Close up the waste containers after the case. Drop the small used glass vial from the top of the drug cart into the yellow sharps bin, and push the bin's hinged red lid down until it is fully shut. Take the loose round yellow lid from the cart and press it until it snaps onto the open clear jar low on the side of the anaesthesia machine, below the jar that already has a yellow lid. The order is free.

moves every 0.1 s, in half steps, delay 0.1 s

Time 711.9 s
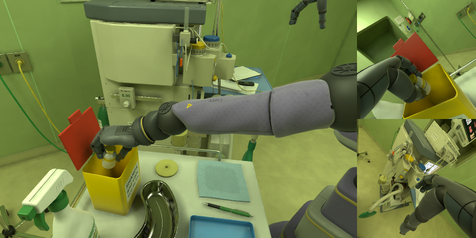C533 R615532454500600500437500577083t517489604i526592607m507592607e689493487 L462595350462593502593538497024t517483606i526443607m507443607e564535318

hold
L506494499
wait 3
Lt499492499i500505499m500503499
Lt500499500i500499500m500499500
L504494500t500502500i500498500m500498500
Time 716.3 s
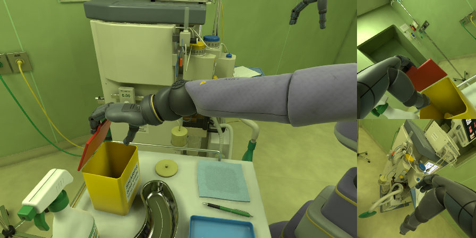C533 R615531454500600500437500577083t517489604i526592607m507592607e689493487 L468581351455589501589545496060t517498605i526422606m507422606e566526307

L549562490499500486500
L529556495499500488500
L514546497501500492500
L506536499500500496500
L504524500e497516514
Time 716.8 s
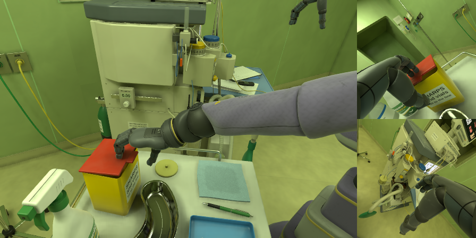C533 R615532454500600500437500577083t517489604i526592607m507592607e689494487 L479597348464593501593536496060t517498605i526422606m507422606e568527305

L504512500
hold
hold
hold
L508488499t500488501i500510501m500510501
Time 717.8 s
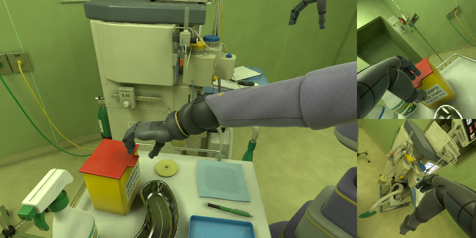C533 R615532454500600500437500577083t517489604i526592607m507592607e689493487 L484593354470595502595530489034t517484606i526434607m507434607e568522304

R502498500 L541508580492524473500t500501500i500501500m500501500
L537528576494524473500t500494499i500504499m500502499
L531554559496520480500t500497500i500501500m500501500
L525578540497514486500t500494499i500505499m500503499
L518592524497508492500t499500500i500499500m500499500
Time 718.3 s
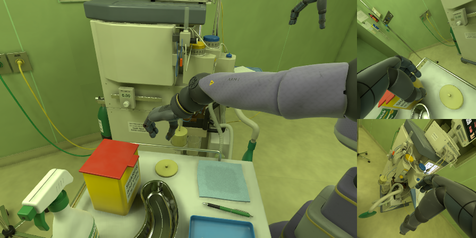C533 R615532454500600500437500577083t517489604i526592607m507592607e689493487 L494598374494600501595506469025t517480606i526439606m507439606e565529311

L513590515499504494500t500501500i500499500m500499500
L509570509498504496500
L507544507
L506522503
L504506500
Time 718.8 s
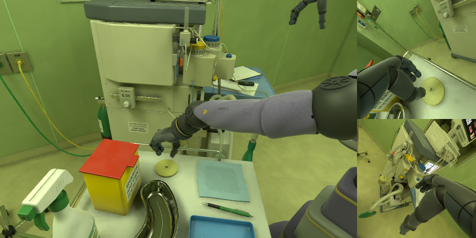C533 R615532454500600500437500577083t517489604i526592607m507592607e689493487 L496620378500600500593500464025t517480605i526439606m507439606e566542321

hold
hold
L506512499
L508528499
L510540497
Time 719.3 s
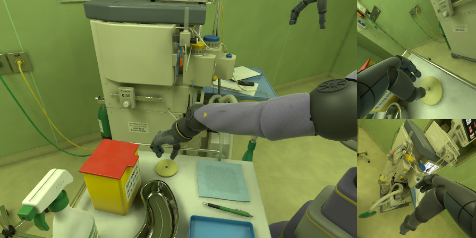C533 R615531454500600500437500577083t517489604i526592607m507592607e689493487 L497621378499600500593500464025t517480605i526439606m507439606e566543322

L508540499502500500500
L506534499
L504524500500500500500e500512520
L504512500
hold
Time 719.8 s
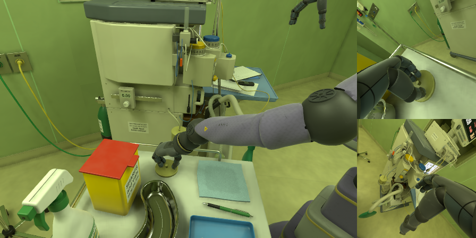C533 R615532454500600500437500577083t517489604i526592607m507592607e689494487 L497631378500600500593500464026t516481605i526439606m507439606e567548326

hold
hold
Lt500495500i500505500m500505500
hold
Li500505500m500505500
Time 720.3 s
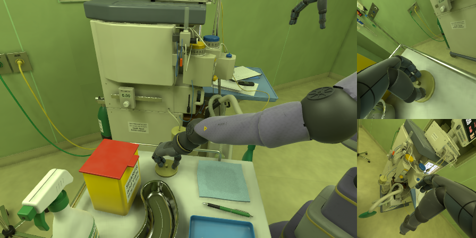C533 R615532454500600500437500577083t517489604i526592607m507592607e689494487 L498631378500600500593500464023t516481606i526441606m507441606e567548326

Lt501495500i500505500m500505500
L502504498t501494500i500505500m500505500
Li500505500m500505500
Lt501492500i500505500m500499500
Li500506500
Lt500490499
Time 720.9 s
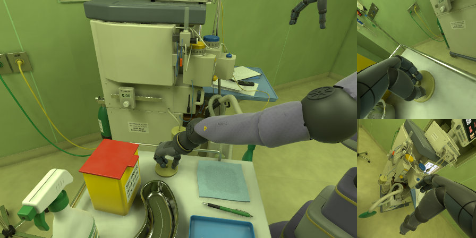C533 R615532454500600500437500577083t517489604i526592607m507592607e689494487 L498631378500600500593500464016t516480607i526447607m507447607e567548326

Lt500488498i500507499
Lt500488498
Lt500490499
hold
Lt501493499i500502499
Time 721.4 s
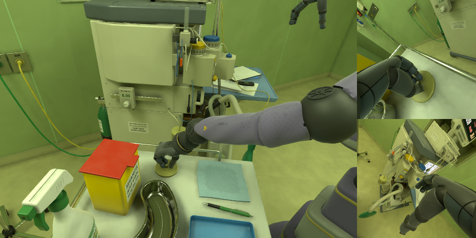C533 R615532454500600500437500577083t517489604i526592607m507592607e689494487 L497631378500600500593500464006t516470606i526448607m507448607e567548326

Lt501497499i500503499m500502499
Lt501495498i500505498m500504499
Lt501493497i500507497m500505498
Li500506498m500504499
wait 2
L506482499
L506458501
L505426510
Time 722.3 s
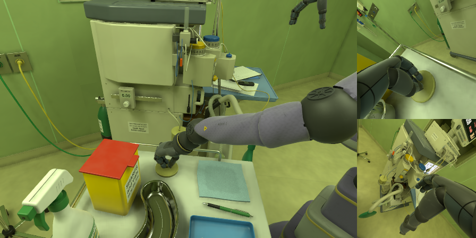C533 R615532454500600500437500577083t517489604i526592607m507592607e689494487 L498631378500600500593500464001t518467605i526450606m507450606e567547325

L508410519t498496499i500503499m500501500
L510416523t498497499i500502499
L510432523
L507462515
Lt498497499
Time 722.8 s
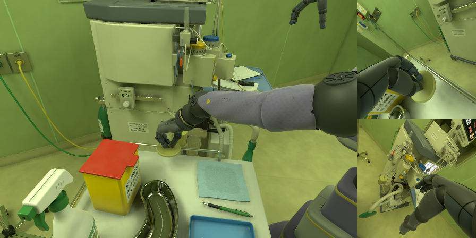C533 R615531454500600500437500577083t517489604i526592607m507592607e689493487 L499610383500600500593500464002t518468605i526450607m507450607e564538319

hold
hold
hold
hold
hold
L504498498
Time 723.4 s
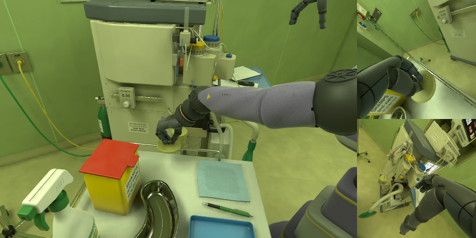C533 R615532454500600500437500577083t517489604i526592607m507592607e689493487 L499610383500600500593500464002t517468605i526450607m507450607e564538319

hold
hold
hold
L512492519500504500500
L524490542500512500500
L536486569500520500500
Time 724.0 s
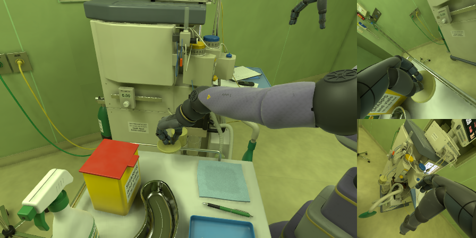C533 R615532454500600500437500577083t517489604i526592607m507592607e689493487 L500610386500600500592500462002t517468605i526450607m507450607e564539321

L545484586500524500500
L548486595500526500500
L550492597500528500500e493516554
L551498599500528500500e497518560
L549498599500528500500e500520566
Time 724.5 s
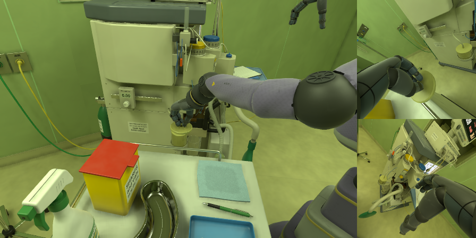C533 R615532454500600500437500577083t517489604i526592607m507592607e689494487 L510608407500600500582500443002t517468605i526450607m507450607e563542329

L551500599500528500500e502520570
L551502599500528500500e505518575
L551504599502528500500e509516577
L551502599502528500500
L551502599500528500500
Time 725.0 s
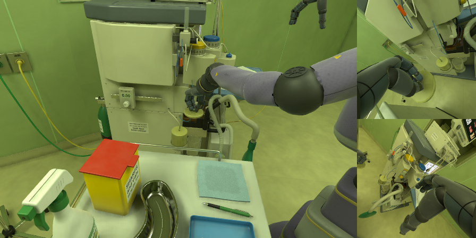C533 R615531454500600500437500577083t517489604i526592607m507592607e689493487 L523609434500600500565500424002t517468605i526450607m507450607e564547348

L550502597500528502500
L550504595500526502500
L548502591500526500500
L541500576500522500500
L531500555502516500500
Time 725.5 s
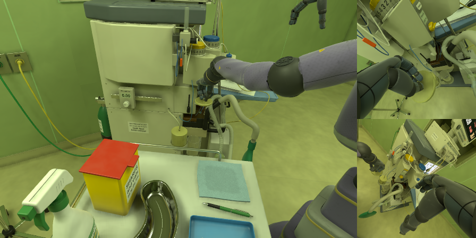C533 R615532454500600500437500577083t517489604i526592607m507592607e689493487 L535611461500600500543500410002t517468605i526450607m507450607e570549372

L518498528502508500500
L507496507
hold
hold
hold
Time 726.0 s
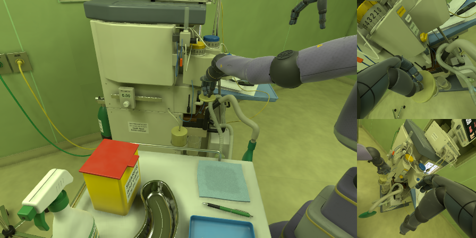C533 R615532454500600500437500577083t517489604i526592607m507592607e689493487 L539611469500600501536500407002t517468605i526450607m507450607e574548380

hold
L502496498
hold
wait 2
Le495486506
Le491478507
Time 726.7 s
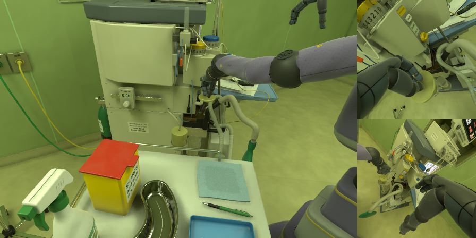C533 R615532454500600500437500577083t517489604i526592607m507592607e689493487 L539611469501600501536500407002t517468605i526450607m507450607e574547380

Le491476507
Le493478509
Le495478510
Le497480510
L502494496e495480512
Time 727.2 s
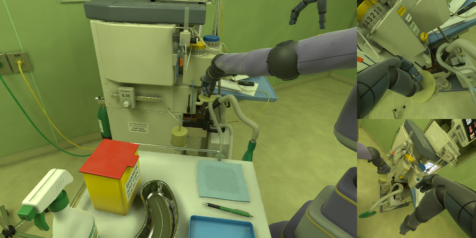C533 R615531454500600500437500577083t517489604i526592607m507592607e689493487 L539611469500600500536500407002t517468605i526450607m507450607e571541381

Le497480512
Le499480514
Le501480514
Le501482514
Le501484514
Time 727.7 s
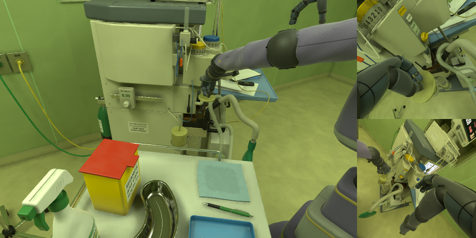C533 R615532454500600500437500577083t517489604i526592607m507592607e689493487 L539611468501600500536500407002t517468605i526450607m507450607e570535383

Le503484516
hold
hold
L504496498
hold
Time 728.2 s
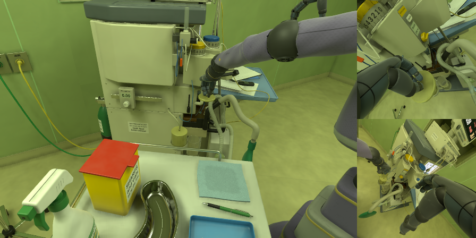C533 R615532454500600500437500577083t517489604i526592607m507592607e689493487 L539611468501600500536500407002t517468605i526450607m507450607e570532385

hold
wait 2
R504500498
R504502498 L504494496
R502506500e500506500 Le498500502
R502508500e500508500 L504494498e496500502
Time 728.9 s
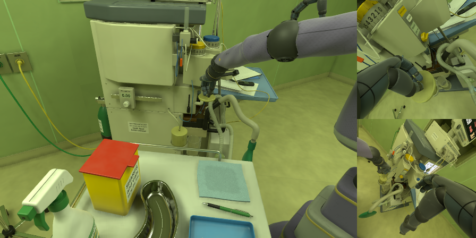C533 R615533454500600500437500577083t517489604i526592607m507592607e689494487 L539611468500600500536500407002t517468605i526450607m507450607e569532385

R504510498e500510500 Le496504502
R504510498e500512500 Le494504499
R504514498e500516500 Le494504497
R504516498e500518502 Le494506497
R502518498e500520502 Le492506497
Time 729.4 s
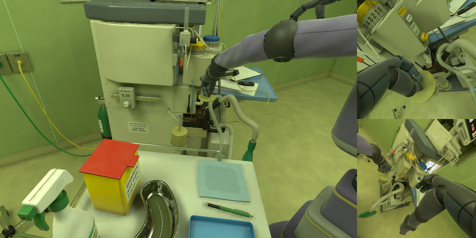C533 R615537454500600500437500577083t517489604i526592607m507592607e689497487 L539611468501600500536500407002t517468605i526450607m507450607e567532384

R502520500e500524502 Le492506497
R502524500e500526502 Le492508497
R504524498e500526502 L504494498e492508495
R504526498e500528502 Le490510495
R504528498e498532502 Le490510495
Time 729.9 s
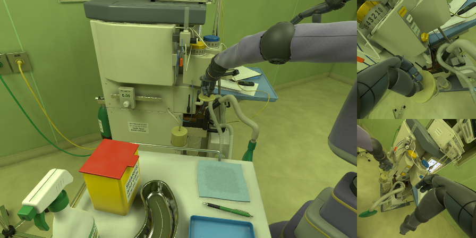C533 R615544454500600500437500577083t517489604i526592607m507592607e689504487 L539611468500600500536500407002t517468605i526450607m507450607e564533382

R502532500e498534504 Le492512495
R502532500e498534504 Le492512495
R504536498e498536504 L504494498e491514493
R504538498e498540504 Le491516493
R502536498e498540504 Le491516493
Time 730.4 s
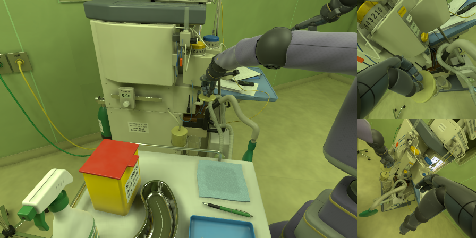C533 R615554454500600500437500577083t517489604i526592607m507592607e688513488 L539611468500600500536500407002t517468605i526450607m507450607e562536380

R502536498e496540504 Le491518493
R504540498e495542506 Le491520493
R504540500e495544506 Le492520495
R504542500e495544508 Le492520495
R502544500e495542506 Le494518495
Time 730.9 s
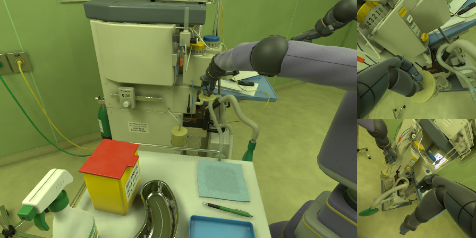C533 R615566454500600500437500577083t517489604i526592607m507592607e687524489 L539611468500600500536500407002t517468605i526450607m507450607e559540377

R502544498e495542506 Le492520495
R504544498e493546507 Le492522495
R504542498e495544508 Le492522495
R502540500e495544508 Le492522495
R502544500e493546507 Le492526495
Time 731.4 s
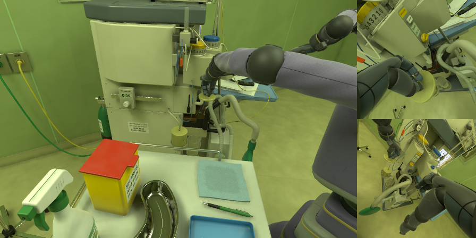C533 R615577454500600500437500577083t517489604i526592607m507592607e686533490 L539611468500600500536500407002t517468605i526450607m507450607e557544375

R502544500e493548509 Le492526495
R504542498e493546509 Le492526497
R504544498e491548509 L504496498e492526497
R502540498e491544509 Le494524497
R502534498e491540509 Le494522499
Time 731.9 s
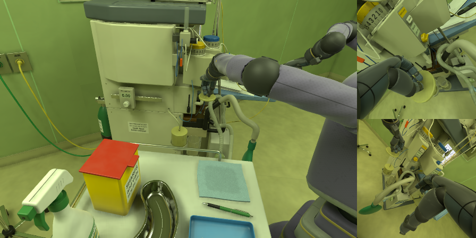C533 R615589455500600500437500577083t517489604i526592607m507592607e683546492 L539611468500600500536500407002t517468605i526450607m507450607e555550373

R504532500e493536507 Le496522502
R504538500e493540509 Le494526499
R502536500e493540509 Le496524500
R502536498e491542509 Le496524500
R504540498e489546511 Le494530501
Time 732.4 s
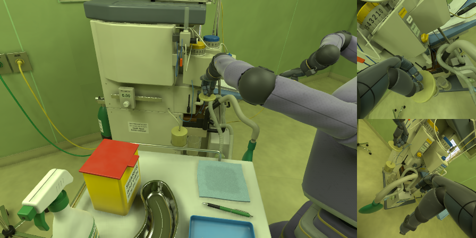C533 R615600455500600500437500577083t517489604i526592607m507592607e681556494 L539611468500600500536500407002t517468605i526450607m507450607e553556372

R502540500e489546511 Le492532501
R502538500e489542509 L504496498e494528501
R504538498e489542509 Le496526502
R504538498e489544511 Le494530503
R502536498e489542511 Le493528505
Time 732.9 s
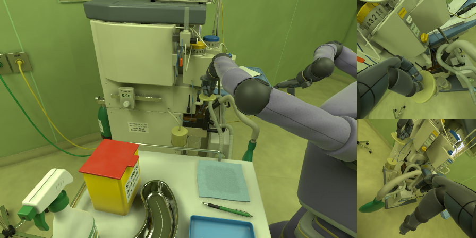C533 R615611455500600500437500577083t517489604i526592607m507592607e678567496 L539611468500600500536500407002t517468605i526450607m507450607e552563371

R502532498e489536509 Le495524506
R504530498e489538511 Le495528506
R504530500e489540511 Le493530505
R502528500e489536509 L504498500e495526506
R502524498e491530507 Le497520506
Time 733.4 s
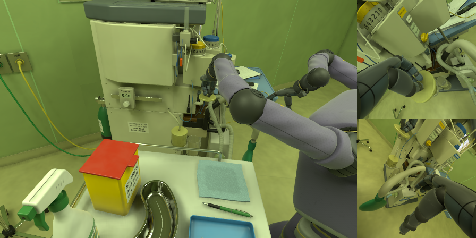C533 R615620455500600500437500577083t517489604i526592607m507592607e675578499 L539611468500600500536500407002t517468605i526450607m507450607e550570371

R504524498e491528507 Le495520508
R504522500e493526507 Le495518508
R502520500e493524507 L502500500e497518508
R502518498e493522507 L502500500e497516508
R502514498e493520505 Le497516508
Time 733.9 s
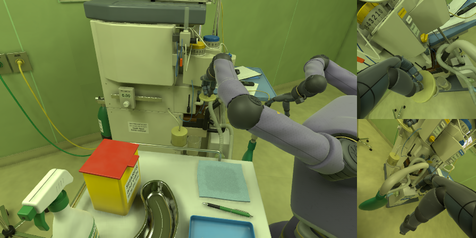C533 R615627454500600500437500577083t517489604i526592607m507592607e672584500 L539611468500600500536500407002t517468605i526450607m507450607e549575371

R504512498e495518506
R504512498
R502508500e498510504 Le497510506
R502506500 L502500498
R502504500
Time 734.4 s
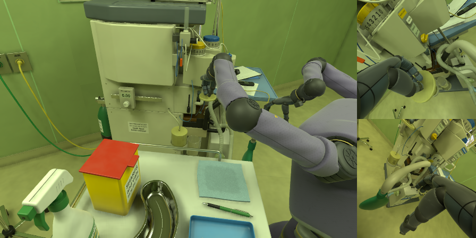C533 R615630454500600500437500577083t517489604i526592607m507592607e671588501 L539611468500600500536500407002t517468605i526450607m507450607e548578371

hold
hold
L504498500
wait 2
R504498498
hold
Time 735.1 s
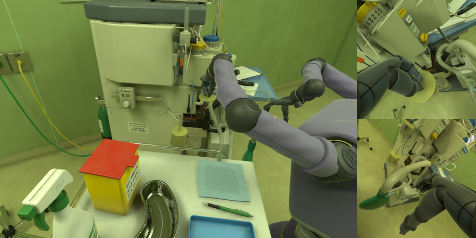C533 R615630454500600500437500577083t517489604i526592607m507592607e671588501 L539611468500600500536500407002t517468605i526450607m507450607e548578371

hold
hold
R502498500
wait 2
L504510502
L505532509
L506558519
L508580527
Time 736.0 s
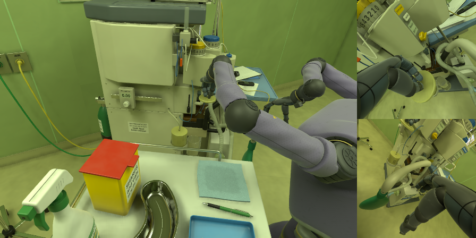C533 R615630454500600500437500577083t517489604i526592607m507592607e671588501 L539616470500600500536500407002t517468605i526450607m507450607e547580373

L507596529e493532534
L509600531e495532536
L511600531e496538542
L509600531e498540546
L509602531e500544546
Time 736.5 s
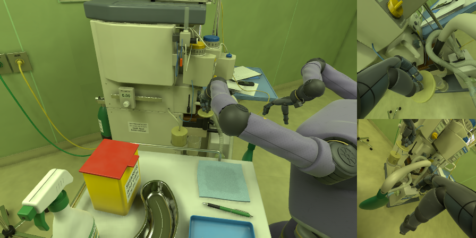C533 R615630454500600500437500577083t517489604i526592607m507592607e671588501 L541642478500600500536500407002t517468605i526450607m507450607e546589382

L509604531e502550550
L507602533e506552551
L505598535e511554557
L494586542
L479576550
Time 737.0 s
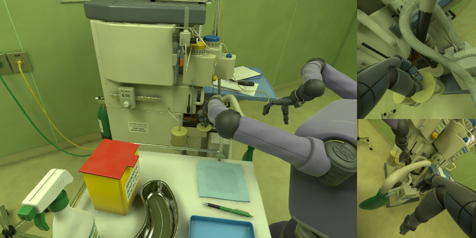C533 R615630454500600500437500577083t517489604i526592607m507592607e670588501 L542668486500600500536500407002t517468605i526450607m507450607e547600393

L467562555
L461548553502502502500
L469536537t498495499
L482534519i500503498m500501499
L493522505i500503499
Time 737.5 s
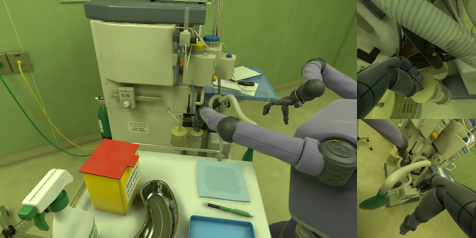C533 R615631454500600500437500577083t517489604i526592607m507592607e670588501 L533686500500600500535500406002t517468606i526450607m507450607e555618409

L498510500t499497499i500502499
L502500500
hold
hold
L502500498
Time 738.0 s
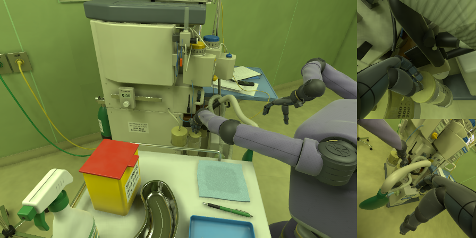C533 R615630454500600500437500577083t517489604i526592607m507592607e670588501 L533689501500600501535501406003t517468606i526450606m507450606e556620409

L500512498
L500524500
L498532500
L498532500
L502526498
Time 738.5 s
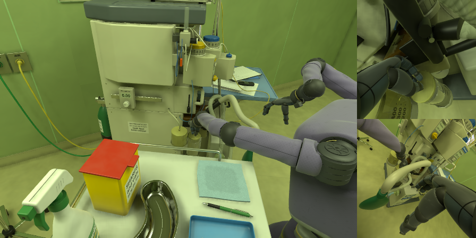C533 R615631454500600500437500577083t517489604i526592607m507592607e670588501 L532695501500600500535500406003t517468606i526450606m507450606e559626412

L502520496
L504516496
L504514496
L507522495
L507530493498500500500t498495499i500503499
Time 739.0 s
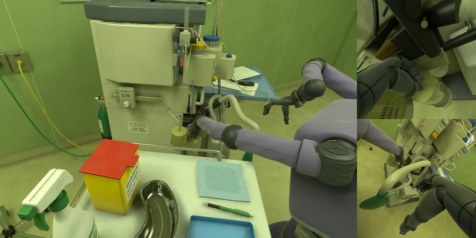C533 R616630454500600500437500577083t517489604i526592607m507592607e670588501 L531699502500600501535501407003t517468606i526450606m507450606e560629413

L507536491t501494498i500503499
L507542491t501493498i500504499m500502500
L507542491t501493498i500505498m500502499
hold
L507530493m500502499
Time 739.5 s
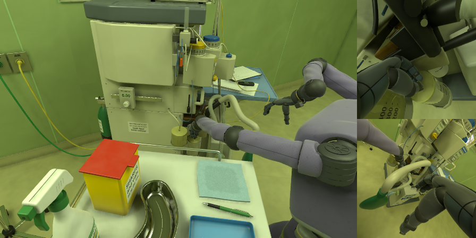C533 R616630454500600500437500577083t517489604i526592607m507592607e671588501 L531699502500600501536501407002t517468605i526450606m507450606e562630414

L507518493e500500502
L507504495e496492500
L506492497e496492498
L506484497e496492498
L504480496e496492498
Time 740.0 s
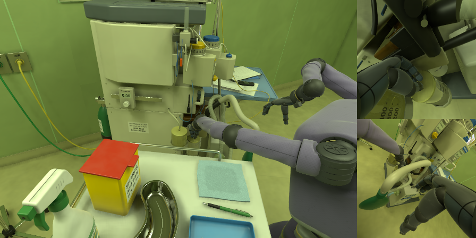C533 R615631455500600500437500577083t517489604i526592607m507592607e671588501 L532699502501600500535499406001t518467605i526450606m507450606e560627413

L502482496t499496499i500503499e500496500
Lt498498500i500502500m500501500e504502504
Lt498498499
Li500502499
hold
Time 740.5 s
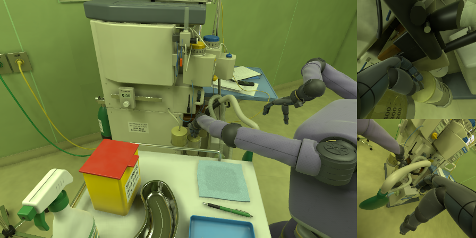C533 R615630454500600500437500577083t517489604i526592607m507592607e670588501 L531697502500600500535500407002t518468606i526450607m507450607e559626412

hold
L504494496
L506492497
L504494496
hold
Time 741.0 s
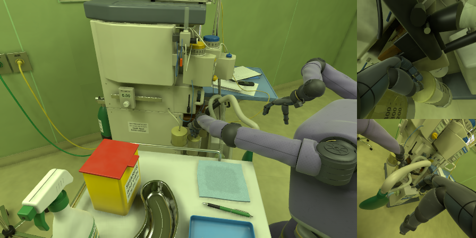C533 R615630454500600500437500577083t517489604i526592607m507592607e670588501 L532697502500600500535500407002t518468605i526450606m507450606e559625412

hold
hold
hold
hold
L504504498
